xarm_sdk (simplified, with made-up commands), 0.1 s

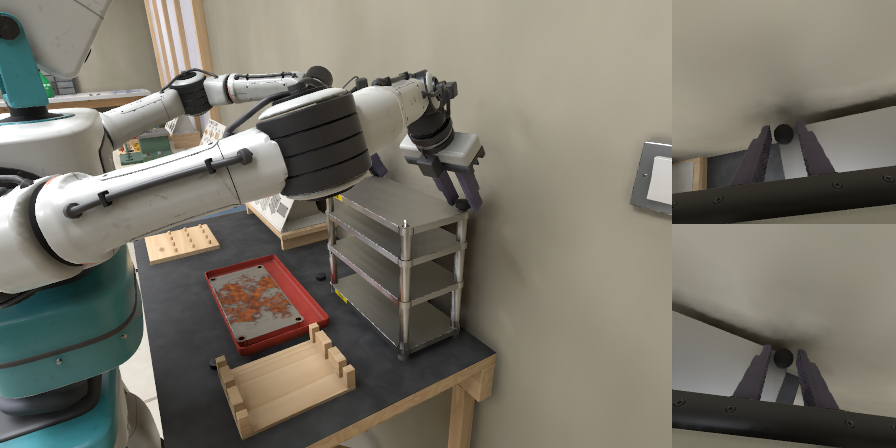R 723 -131 319, 59 16 -79, 27 -96 0, 39. L 714 169 317, 57 -2 -82, -4 -100 0, 39. Base. Camera 192 -678 582, 39 84 -38, 89 -44 -5
right.set_servo_cartesian([722.6, -130.9, 318.5, 179.8, -37.6, 15.7])
right.set_gripper_position(261)
left.set_servo_cartesian([713.5, 168.8, 317.4, -179.8, -34.9, -2.5])
left.set_gripper_position(260)
base.move(0.0, 0.0, 0.0)

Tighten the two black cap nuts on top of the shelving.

right.set_servo_cartesian([723.6, -131.0, 317.7, 179.8, -37.6, 34.3])
left.set_servo_cartesian([714.0, 168.6, 317.4, -179.7, -34.9, 16.0])
base.move(0.0, -0.1, 0.0)
